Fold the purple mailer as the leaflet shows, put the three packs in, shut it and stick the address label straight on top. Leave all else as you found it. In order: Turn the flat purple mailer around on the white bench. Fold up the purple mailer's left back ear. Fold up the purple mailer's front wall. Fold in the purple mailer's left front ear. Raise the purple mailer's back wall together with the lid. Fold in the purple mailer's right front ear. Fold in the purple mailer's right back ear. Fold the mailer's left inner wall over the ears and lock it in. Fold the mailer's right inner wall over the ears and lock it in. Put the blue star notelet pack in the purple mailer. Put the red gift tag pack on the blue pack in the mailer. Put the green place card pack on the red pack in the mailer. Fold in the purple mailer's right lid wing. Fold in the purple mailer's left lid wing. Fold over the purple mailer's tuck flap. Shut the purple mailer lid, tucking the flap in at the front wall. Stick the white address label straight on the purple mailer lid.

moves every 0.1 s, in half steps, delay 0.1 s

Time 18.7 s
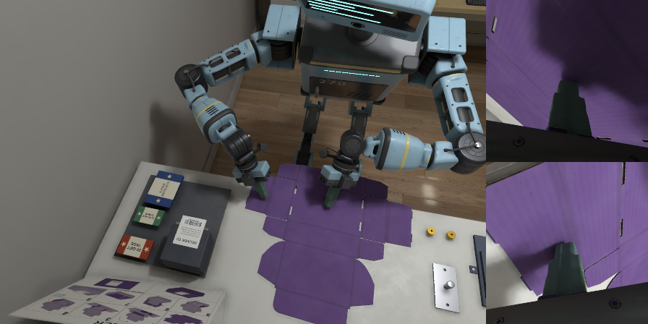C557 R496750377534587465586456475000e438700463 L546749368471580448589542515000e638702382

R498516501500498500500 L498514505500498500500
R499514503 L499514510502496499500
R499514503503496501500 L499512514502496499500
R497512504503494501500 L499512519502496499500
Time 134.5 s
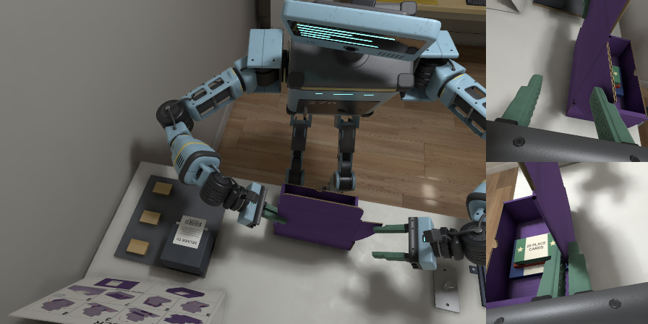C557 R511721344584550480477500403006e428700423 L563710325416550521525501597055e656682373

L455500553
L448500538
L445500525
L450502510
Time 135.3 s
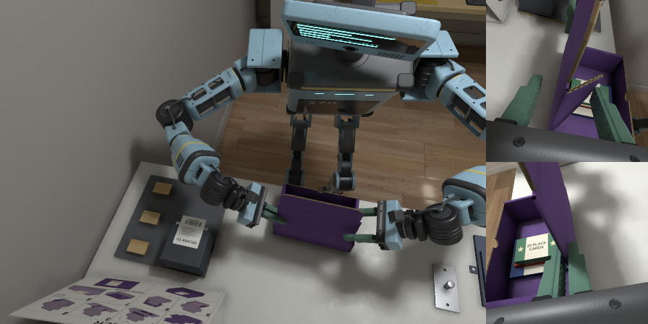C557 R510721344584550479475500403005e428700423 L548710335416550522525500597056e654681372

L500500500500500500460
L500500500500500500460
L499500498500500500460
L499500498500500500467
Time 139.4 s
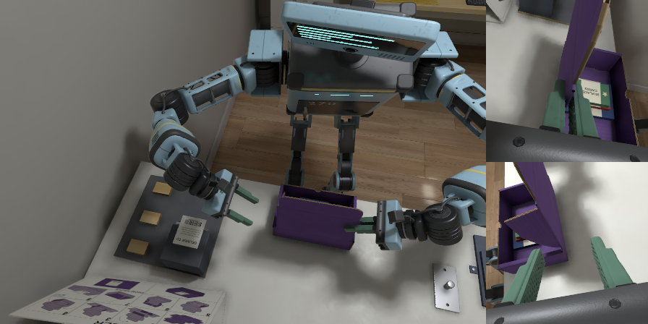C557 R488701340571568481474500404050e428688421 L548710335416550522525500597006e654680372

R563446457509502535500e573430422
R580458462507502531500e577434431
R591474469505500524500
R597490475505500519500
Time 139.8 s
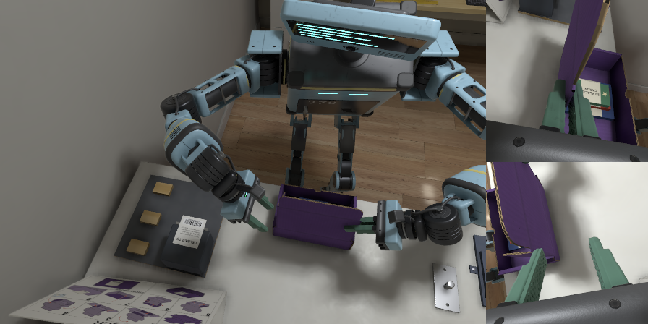C557 R500690331552584485473500404050e443674404 L548710335416550522525500597006e654680373

R600492476504500518500
R595490480504500516500
R584492490503500514500
R561494509501500508500
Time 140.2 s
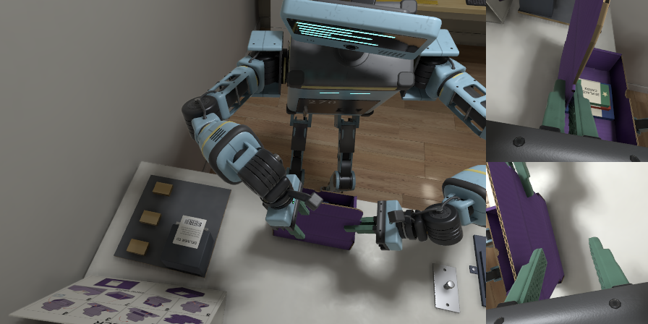C557 R521688326540591489473500404050e461667393 L548710335416550522525500597006e654680373

R538498533501500504500
R522502547
R516508554e466500519
R515524552
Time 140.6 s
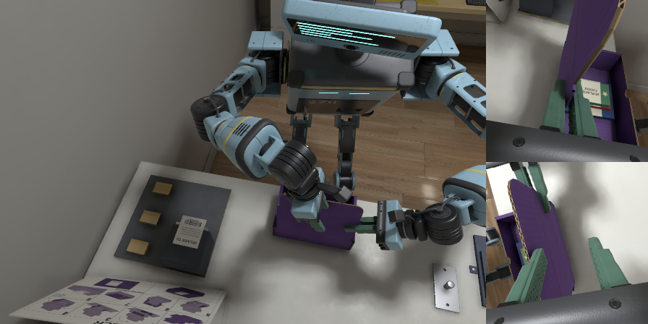C557 R530687331535593490473500404049e464665392 L548710335416550522526501597006e654680373

R515542546 L498500494
R511552530
R508554516
R504546505
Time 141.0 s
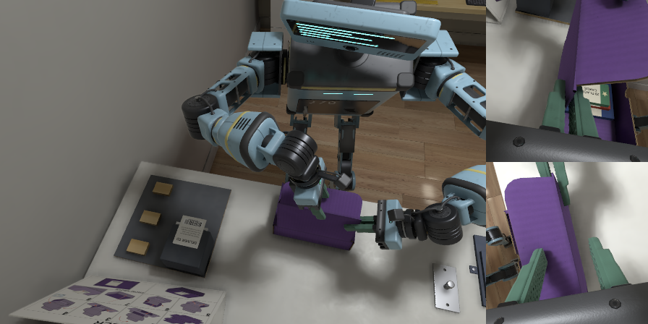C557 R532694340536593489473499404049e458667394 L548710336417550523527501596007e654680373

R503538497
R502528495
R502518495
hold
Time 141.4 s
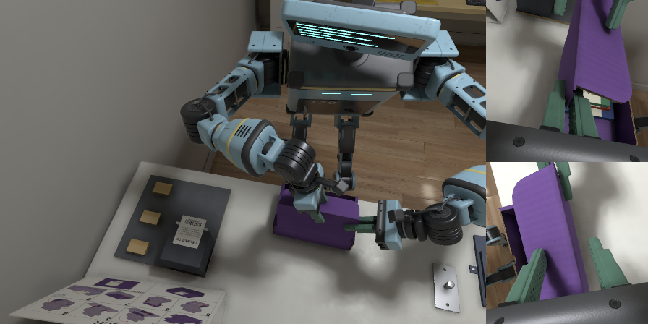C557 R532700340536593490473500404049e457670394 L548710335416550523527501596007e653680372

R502510499
hold
hold
hold
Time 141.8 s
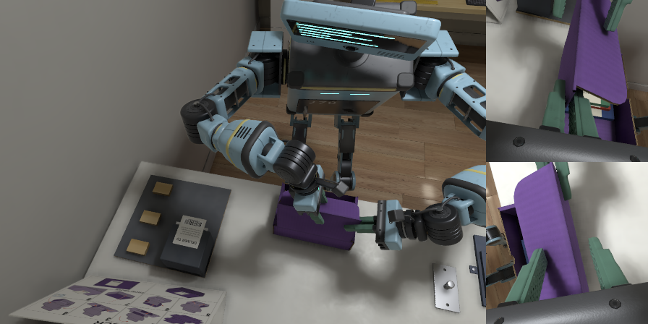C557 R532700340536593490473500404049e457671394 L548710335416550522526501596007e653680372

L499500496502496499540
L499500496502496499540
L499500496502498499540
L499500498500500500540
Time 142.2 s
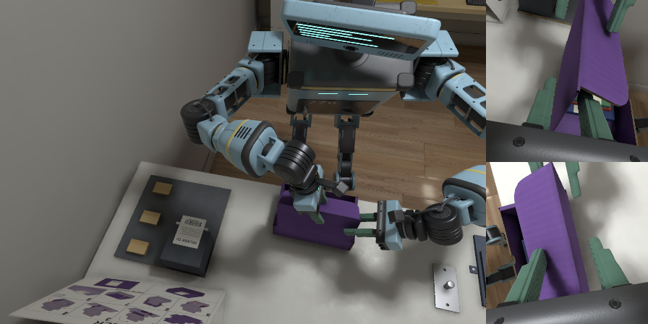C557 R532701340536593490473500404050e457671394 L548710335416550522525500597033e654680373

L499500498500500500540
L500500500500498500540
L498500501500498500540
L500502500500500500540
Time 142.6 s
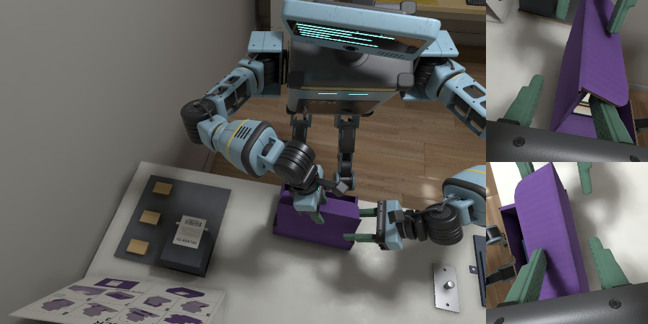C557 R532701340536593490473500404050e457671394 L548710335416550521525500597060e653680373

L498500501501500502540
L499500498500500500528
hold
hold
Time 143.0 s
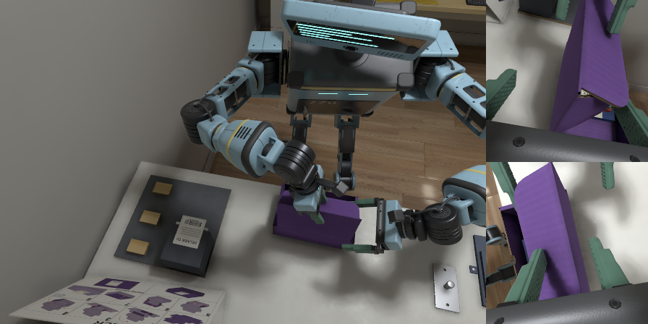C557 R532701340536593490473500404050e457671394 L548710335416550522525501597110e654680373

L502504499
L503506503
L505510507
L505512507501502502500
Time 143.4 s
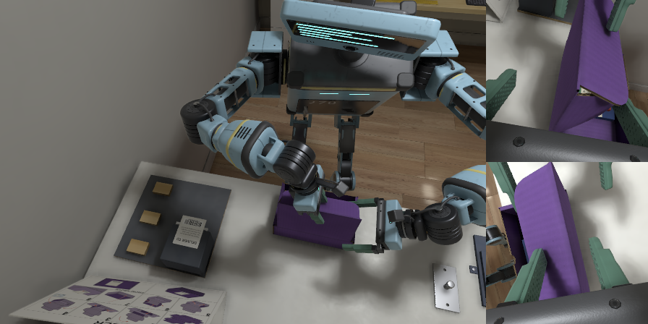C557 R532701340536593490473500404050e457671394 L548711336416550522525500597110e654680373

L505512507
L505512507
L505510507
L505510507500502500500
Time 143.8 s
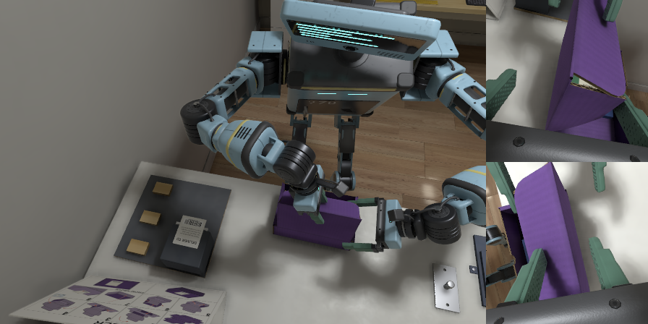C557 R532701340536593490473500404050e457671394 L549713337416550522526500597110e656682373

L511508502
L524504495
L548502485
L572502471501500497500
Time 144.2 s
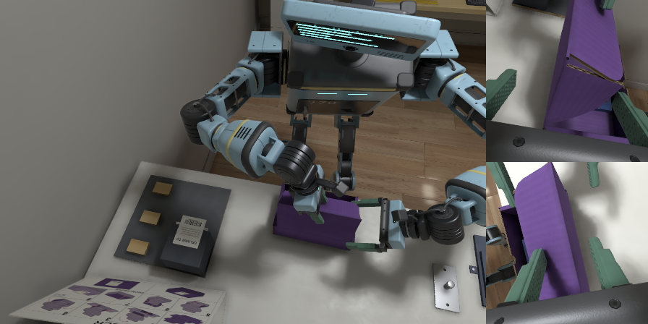C557 R532701340536593490473500404050e457671394 L553715337416550523527501596110e658683374

L567504450
L531508427501502497500
R501504497 L497514416501504497500e420506468
R499500498502500499500 L483514425
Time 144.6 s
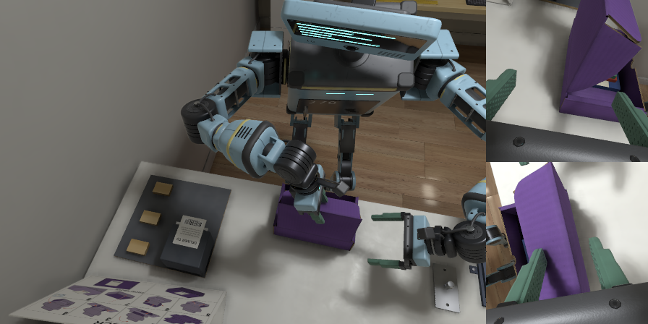C557 R533701340536593490473500404050e457671394 L563716325417551524528499596110e658685374

R500496500504500499500 L483512436499502496500
R501494502506500498500 L486512444
R501490502508500497500 L468522454
R501486504511500496500 L441544473499500498500
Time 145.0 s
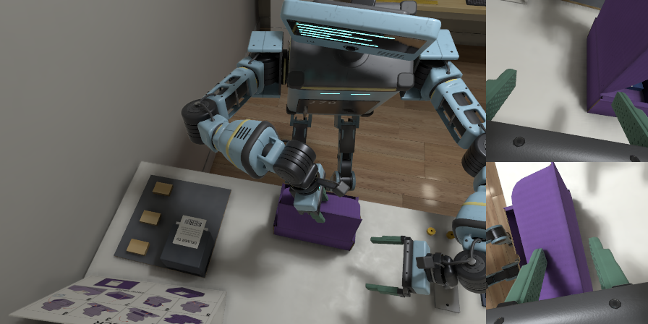C557 R533699341537593494473504404050e458670394 L560718312419552525529499596110e639687368

R502480506513500495500 L420560491499498498500
R502480506511500496500 L411564507
R501486504508500497500 L413564517497496499500
R501494502 L412564522
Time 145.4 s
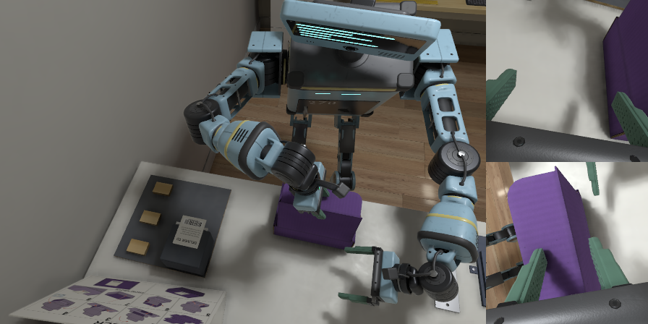C557 R533695342539592501474513404050e460669393 L543731311419553525528499596110e620693368

R500498500 L412558526498498501500
L408550534
L421538535
L442526532
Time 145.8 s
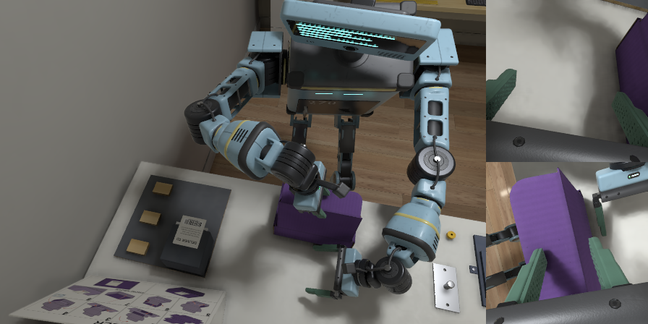C557 R533695342540592502474514405050e460669393 L524742317418553524528500596110e608700370

L467514525
L488506519
L501502515
hold
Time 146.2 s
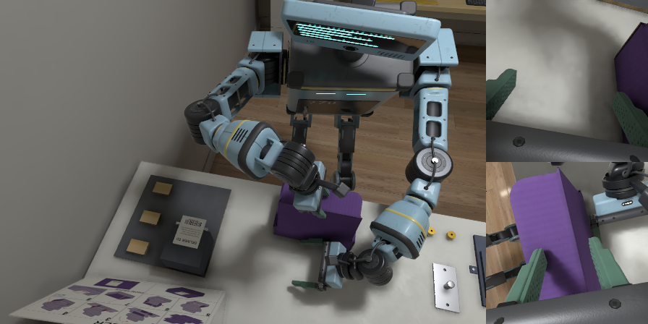C557 R533695342540592502474514405050e460669393 L518745323418553523527500596110e608702370

hold
hold
R506508515504492500500
R510518533511482500500
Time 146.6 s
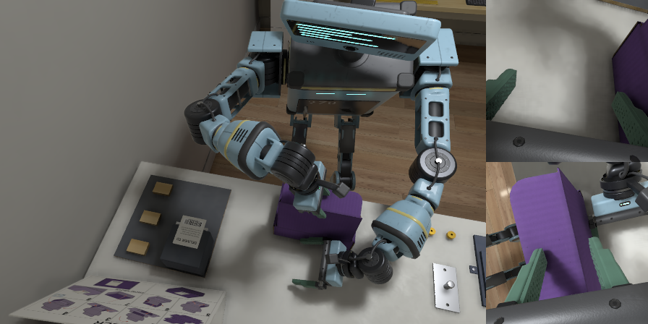C557 R533695342540592502474514404050e460669393 L518745323418553523527500596110e610702370

R515528546513476500500
R518534553511474500500
R518540555508474499500e496516500
R519544551503476501506e496514500
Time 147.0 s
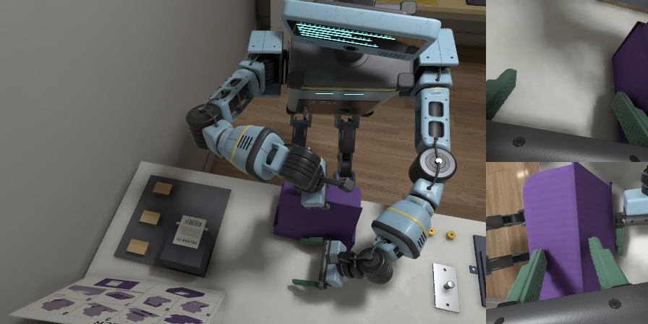C557 R537701352538591517491522403050e460673391 L518745323418553523527500596110e610702370

R515544541489478504500e492514503 Le502492499
R513540529477480506500
R510542522471482509500
R510546515470484511504
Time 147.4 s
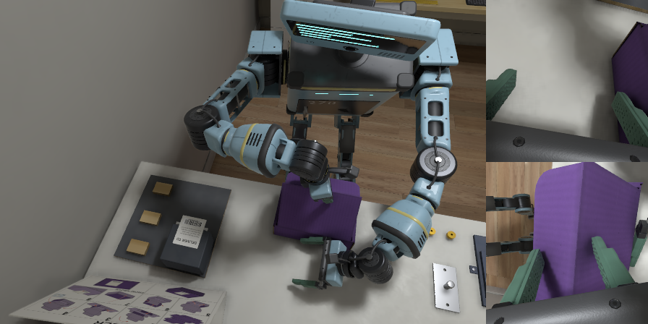C557 R540709360532594513506512401056e459675392 L518745323418553523527500596110e610701370

R508550505470486511500
R504550500471488509500
R503550501475492507500 L500500500
R502546499477496506500
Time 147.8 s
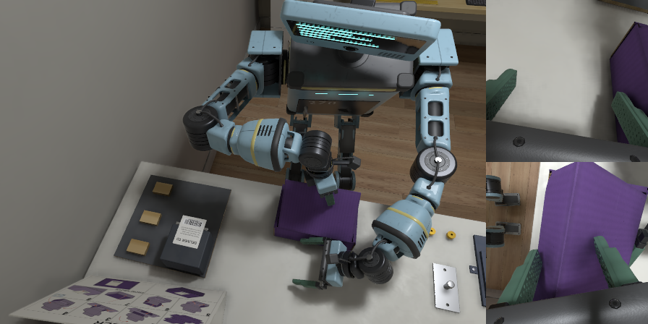C557 R541719362524597495515491402060e457676393 L518745323418553523527500596110e610701370

R502542499476500509500
R501542502477500508500
R503530508
R502524510498500501508
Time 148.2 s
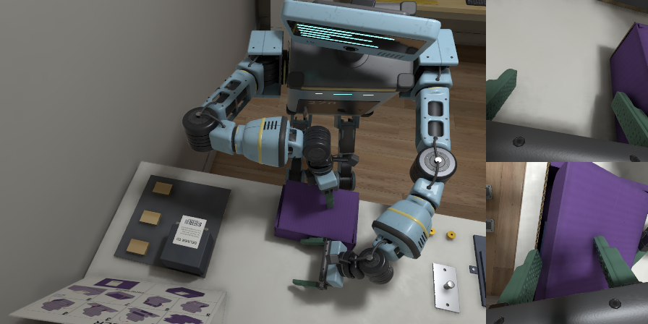C557 R542727363520596479517476404061e456678393 L518745323418553523527500596109e610701370

R502516516506500500500
R501510521513500500519e500498500
R503516520
R502524512504500499511
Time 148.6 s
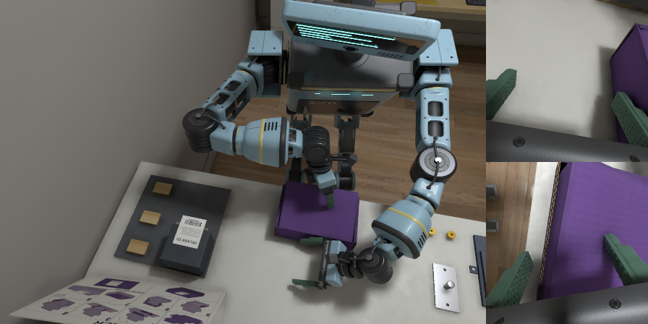C557 R542730367521596484517480403088e456679393 L518745323418553523527500596110e610701370

R503528508
R501526502
R501524502503500501500
R500520500504500500500
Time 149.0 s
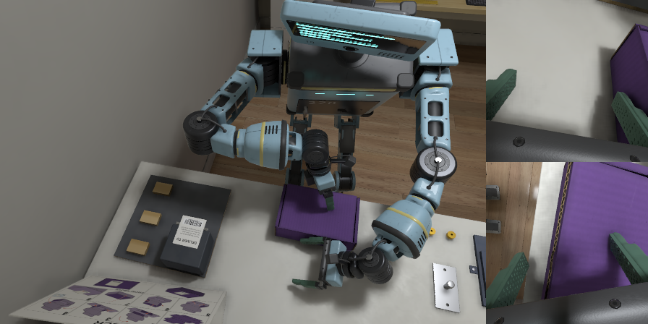C557 R542735368521596484517480403094e456682393 L518745323418553523527500596110e610701370

hold
hold
hold
R498490501 L503498486500498500500
R495472504500500500495 L512492474500496500489
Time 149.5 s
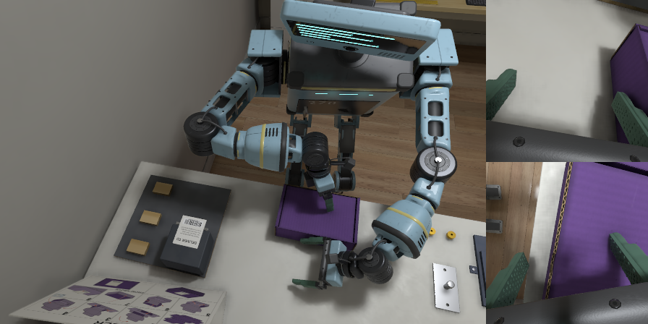C557 R542737368521597485517482403093e456683393 L518745323418553523527500596110e610701370

R478446504498504501500 L529468474499500498500
R456432503494506502483 L546442479499506496483
R429442498489510504500 L558426483496508495500
R407462490485514506487e432478559 L565424491497512492475
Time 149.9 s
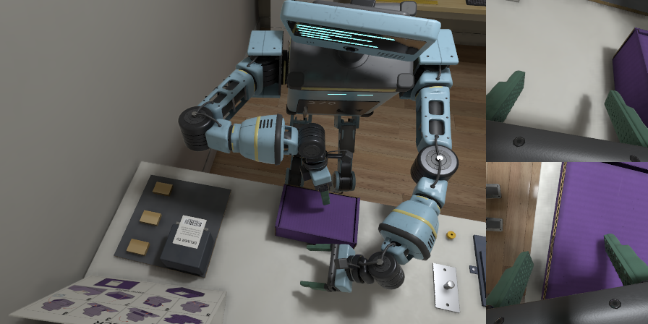C557 R538727369520596483515480403076e452678396 L524739318419554523528500596086e610698369

R396472485483516506500 L573434512497516491500
R392474484483516506489 L579446535496520489463
R394474486483514506500 L583466557495522487500
R394476486481514507491e446500578 L579482571494524485460
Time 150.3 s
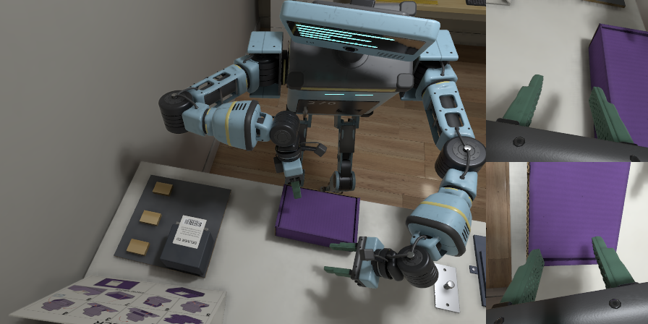C557 R516720367514594470505469405052e437676410 L539724320426560530538501592047e624687367

R392480484482516509500e447500581 L575488577492524484466
R390484485482518509495 L570490574493524486500
R390490485483516506500 L555494556496518489500e552472513
R389494483481516507500 L537496536499512492500
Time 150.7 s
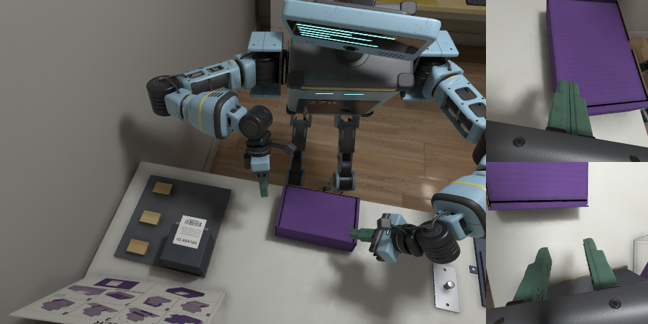C557 R493715364505590456497456410038e425677427 L555721335438570537553501585000e644679370

R390498485481516507500 L515498518
R390500485481516507492
R390504485483516506500
R391506487483516506500
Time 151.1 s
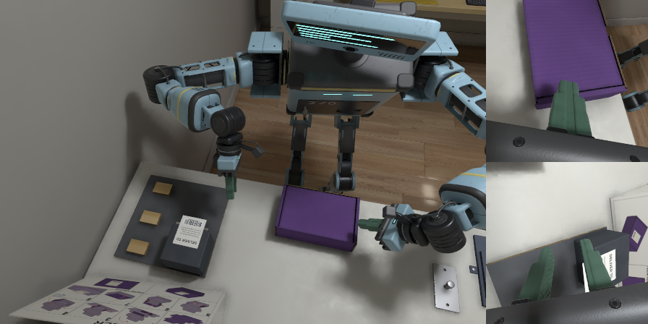C557 R469715361495583445489444418030e419682445 L560720340443572540557500582000e648676371

R395510488483516506500
R408516487483514506500
R443524489491508503500
R478530493496504501500
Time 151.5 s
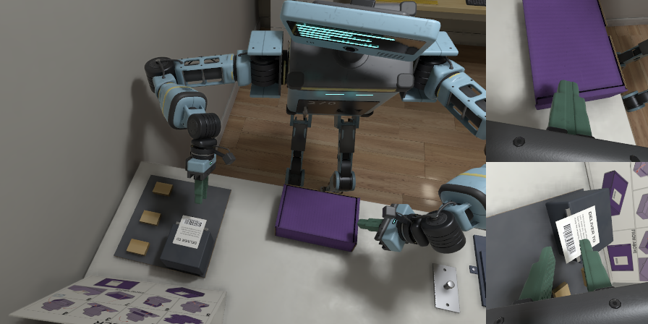C557 R447717358485575436483434427030e416686459 L560720340443572540557500582000e648676371

R499520496
hold
R502500499 L500500500
hold
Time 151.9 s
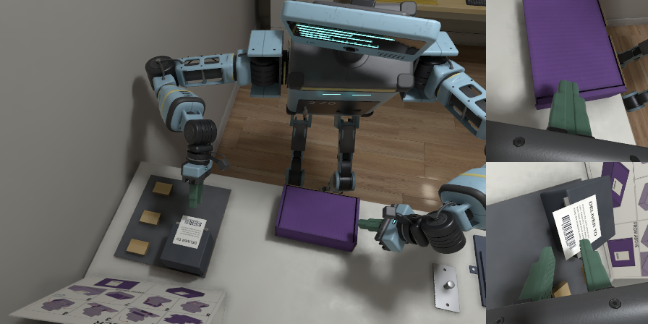C557 R445721357484574435482433428030e416687460 L560720340443572540557500582000e648676371

hold
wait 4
R499512496
R496526489
R492538484
